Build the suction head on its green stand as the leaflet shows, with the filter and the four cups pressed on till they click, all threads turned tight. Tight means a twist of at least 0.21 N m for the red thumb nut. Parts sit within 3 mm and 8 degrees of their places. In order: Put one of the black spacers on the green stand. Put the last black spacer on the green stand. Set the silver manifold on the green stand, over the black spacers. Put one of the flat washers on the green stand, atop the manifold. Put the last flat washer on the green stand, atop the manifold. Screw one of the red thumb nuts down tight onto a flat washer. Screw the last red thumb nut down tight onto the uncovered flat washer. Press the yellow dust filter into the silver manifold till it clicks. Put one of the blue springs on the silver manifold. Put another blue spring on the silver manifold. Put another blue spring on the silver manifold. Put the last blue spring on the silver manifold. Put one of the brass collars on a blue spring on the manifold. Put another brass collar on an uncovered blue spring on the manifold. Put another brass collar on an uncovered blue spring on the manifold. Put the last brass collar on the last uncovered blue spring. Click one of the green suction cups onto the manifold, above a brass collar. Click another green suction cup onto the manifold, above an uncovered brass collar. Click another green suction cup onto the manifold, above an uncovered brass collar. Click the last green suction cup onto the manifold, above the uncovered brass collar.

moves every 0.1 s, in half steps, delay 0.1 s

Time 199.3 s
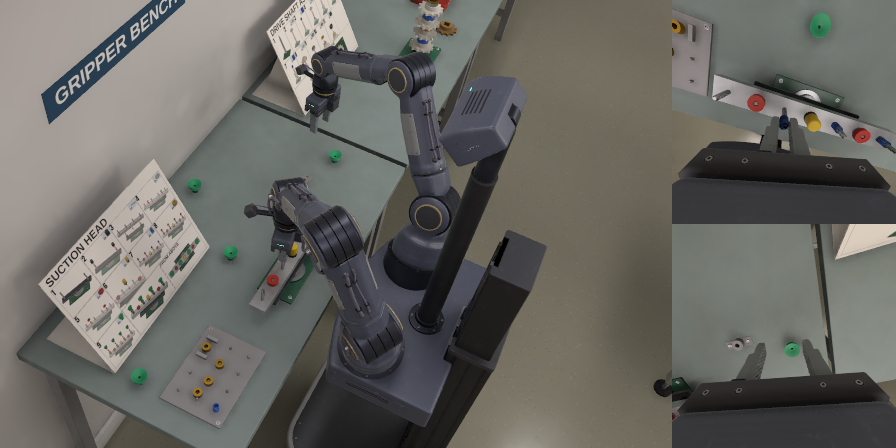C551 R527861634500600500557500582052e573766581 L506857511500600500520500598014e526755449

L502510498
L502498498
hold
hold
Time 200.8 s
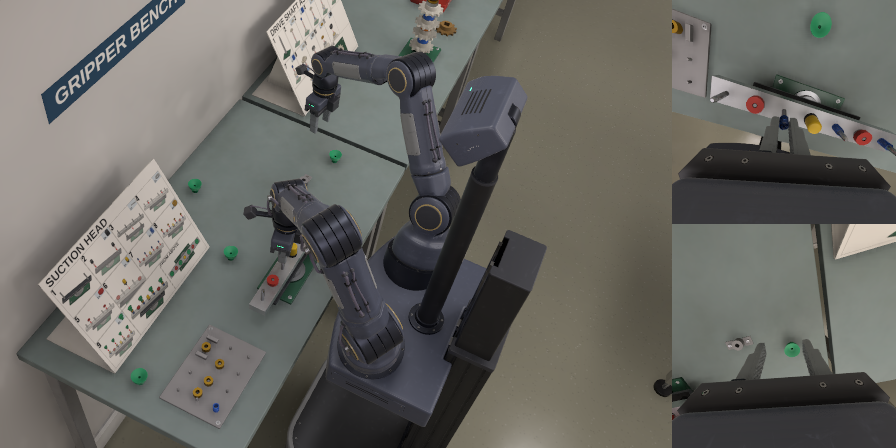C551 R527861634500600500557500582052e573766581 L506859511500600500520500598014e525755450

hold
L504500497
L504500499
hold
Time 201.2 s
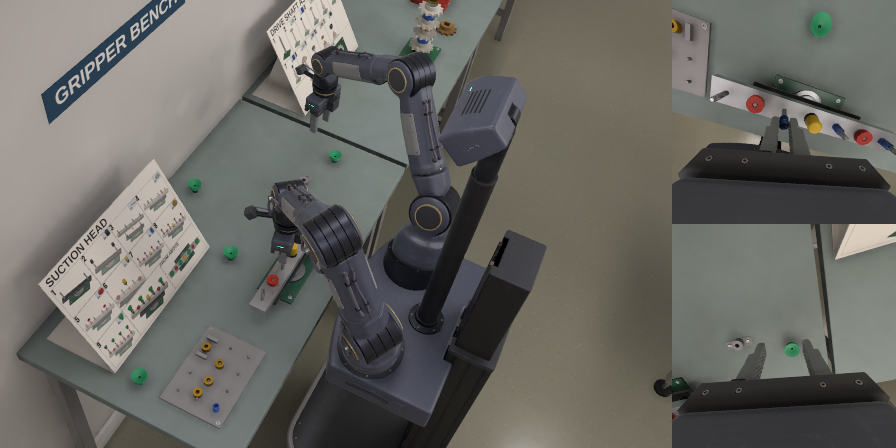C551 R527861634500600500557500582052e573766581 L506859511500600500520500598014e525755450

L502500498
L500504498
L500508498
L502510498
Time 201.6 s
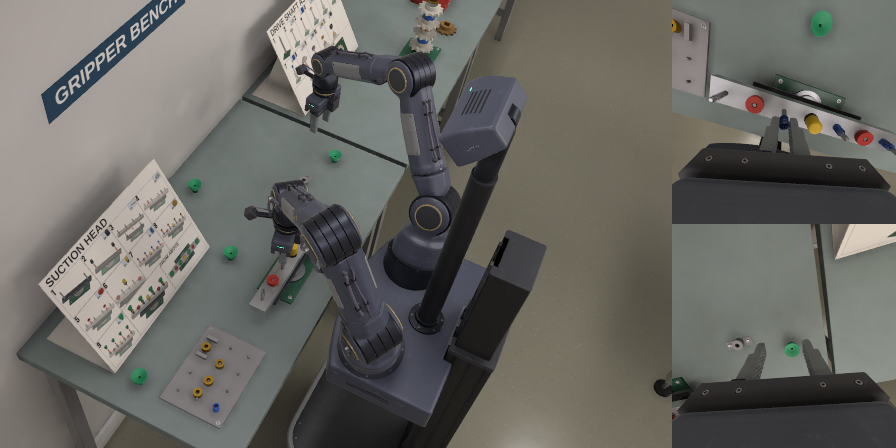C551 R527861634500600500557500582052e573766581 L506860511500600500520500598014e525755451

L502510498
L502508498
L502510498
L502510498
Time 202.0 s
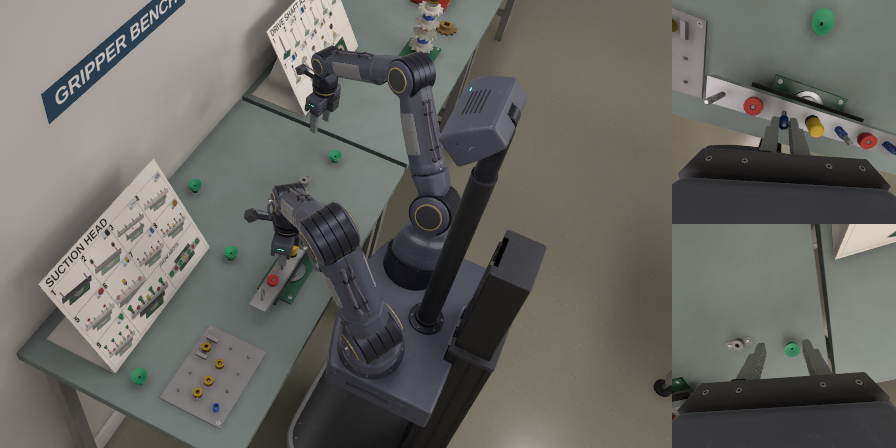C551 R527861634500600500557500582052e573766581 L506862511500600500520500598014e524755451

L502510498
L502510498
L502510498
L502510498
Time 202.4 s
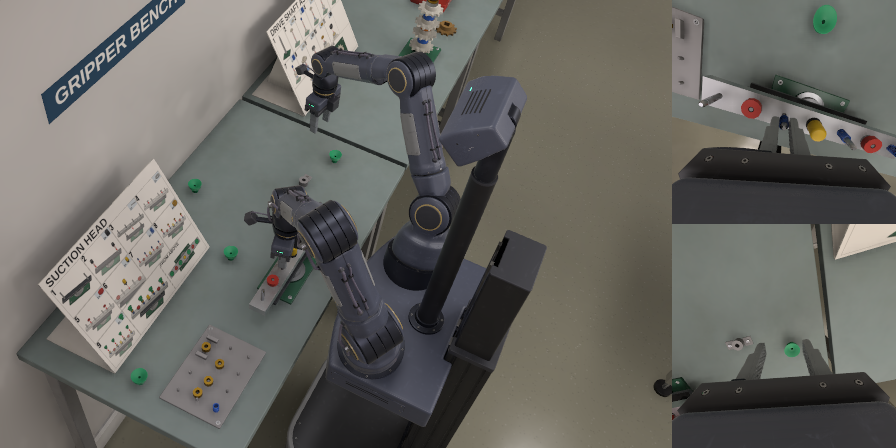C551 R527861634500600500557500582052e573766581 L506865511500600500520500598014e523756453

L502512498
L502512498
L502508498
hold
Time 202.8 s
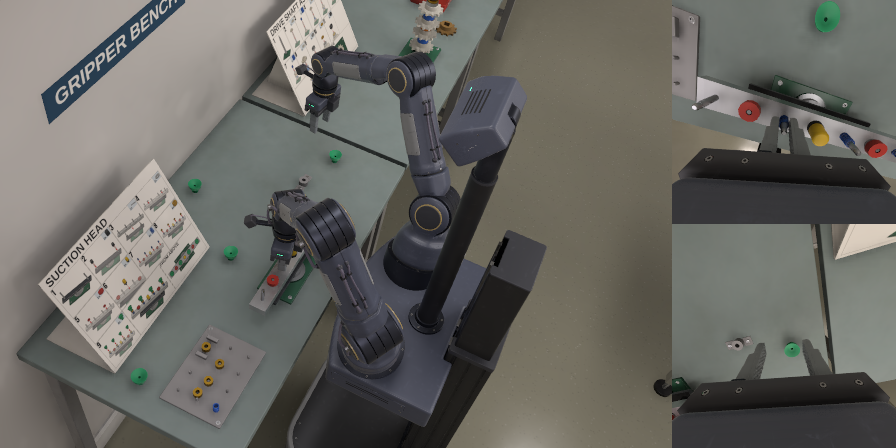C551 R527861634500600500557500582052e573766581 L506867511500600500520500598014e523756454

L502500498
hold
hold
L502500498500500500510
L502500498500500500509
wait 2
L500500498
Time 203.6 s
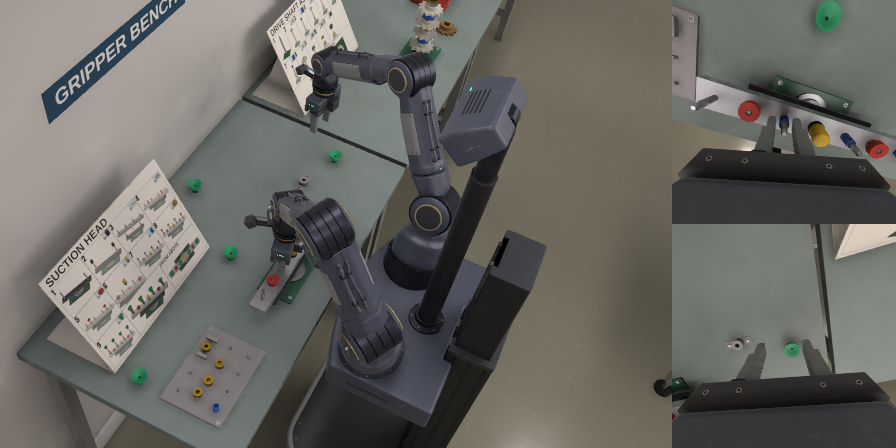C551 R527861634500600500557500582052e573766581 L507867511500600500520500598023e522756455

hold
L500492498
L502468498
L501448496
L498442488
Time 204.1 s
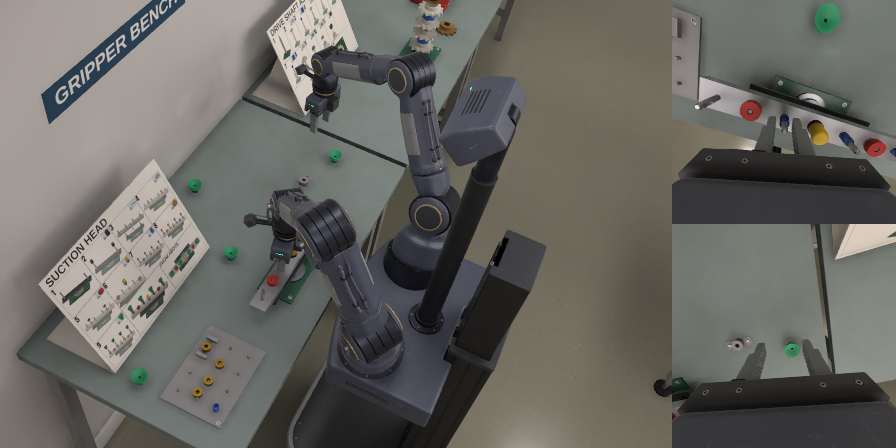C551 R527861634500600500557500582052e573766581 L506864511500600500520500598023e523756453

L491448473
L480466445500498500500
L471480418
L467496404
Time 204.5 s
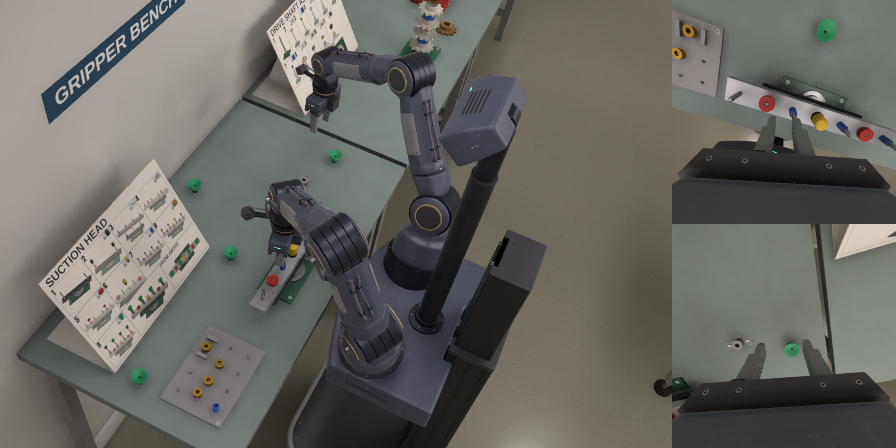C551 R527861634500600500557500582052e573766581 L504854505500600500519500598023e529754443

L466508402
L464514401500498500500
L464518399
L464522403498498500500
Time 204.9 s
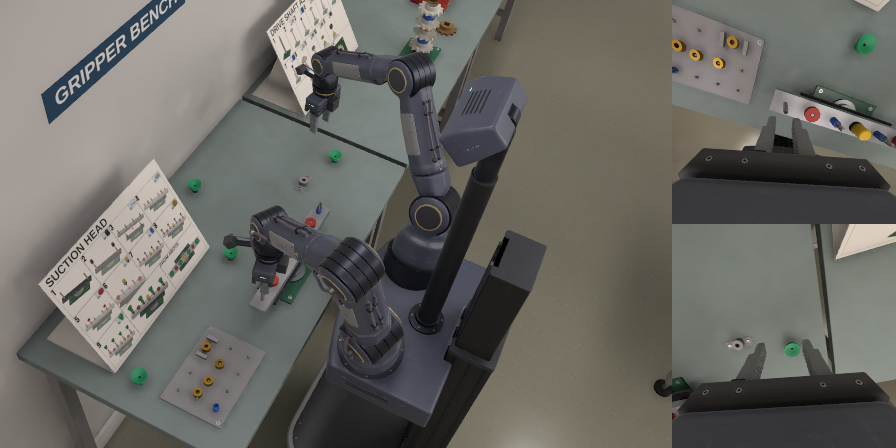C551 R527861634500600500557500582052e573766581 L495855481500600501518499598023e536754428

L465526405
L467526404
L466530402
L465532405
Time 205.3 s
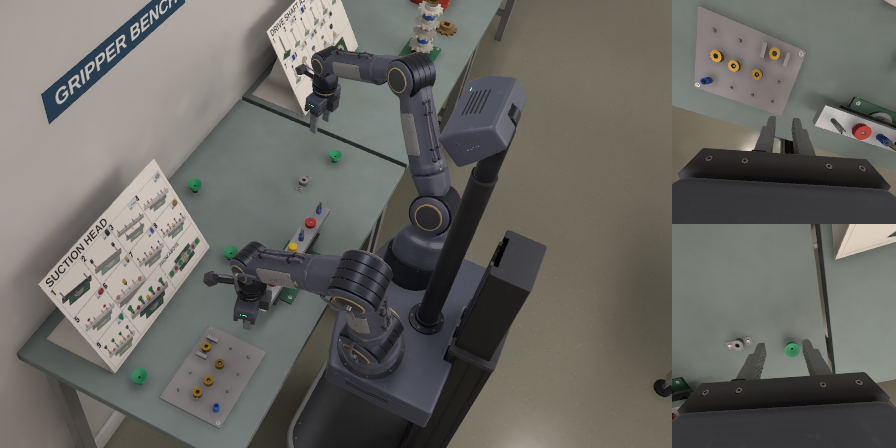C551 R527861634500600500557500582052e573766581 L488861462501600500517500598023e538754425

L465536407500498502500
L465538407
L468540410498498500500
L468546410
